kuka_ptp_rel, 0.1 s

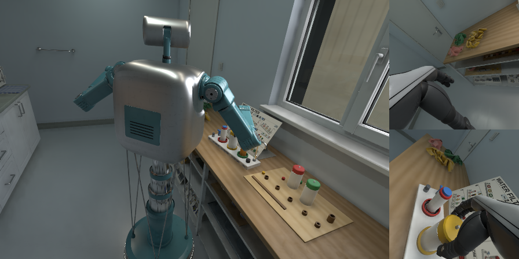R joints 14 38 -14 106 38 -69 4, 467 -297 149, -1 -2 -100, 95 30 -2, 67, tips 15 6 125, 24 87 126, 7 88 126. L joints -22 47 46 124 62 -83 1, 329 482 281, 0 0 -100, -100 0 0, 96, tips 15 12 123, 21 -106 124, 4 -106 125. Torso joints 428. Base. Camera -800 -471 741, 85 31 -43, 38 -92 8

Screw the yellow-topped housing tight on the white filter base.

R: PTP_REL {A1 3.40, A2 1.03, A3 -1.81, A4 -4.99, A5 9.86, A6 -1.17, A7 -14.76}
